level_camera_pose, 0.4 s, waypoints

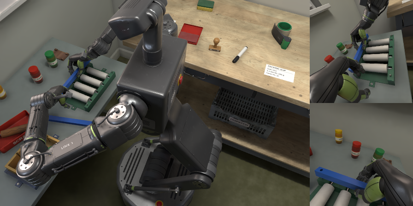R -412 1070 950, -28 90 -34, -88 -11 45, 16, tips 14 27 125, 22 59 125, 4 57 125, -10 40 66, -21 39 60. L -409 1047 758, 18 97 14, 19 11 -98, 41, tips 15 -19 125, 24 -75 126, 6 -75 126, -10 -40 66, -22 -39 59. Base. Camera 1147, 0 81 58, 100 0 0
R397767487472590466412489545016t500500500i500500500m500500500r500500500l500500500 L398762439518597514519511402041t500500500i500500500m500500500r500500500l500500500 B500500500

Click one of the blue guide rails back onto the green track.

R397767487472590466412489545001t500503499i500499499m500498499 L386768428515599507484509402041r500500499
